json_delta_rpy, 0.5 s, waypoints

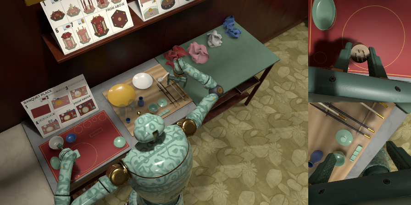R 413 -416 233, 2 0 -100, -76 -66 -1, 99. L 413 395 114, 34 -3 -94, -9 -100 0, 31. Base. Camera -295 358 1627, 41 -34 -84, -60 -80 3

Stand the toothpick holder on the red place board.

{"right": {"position": {"x": 0.3, "y": -0.2, "z": -0.3}, "rotation": {"roll": -0.1, "pitch": 0.0, "yaw": 0.0}}, "left": {"position": {"x": -43.9, "y": 98.6, "z": -40.6}, "rotation": {"roll": 0.4, "pitch": 0.3, "yaw": 0.2}, "grip": 0.17}, "base": {"forward": 0.0, "left": 0.1, "turn_left": 0.0}}
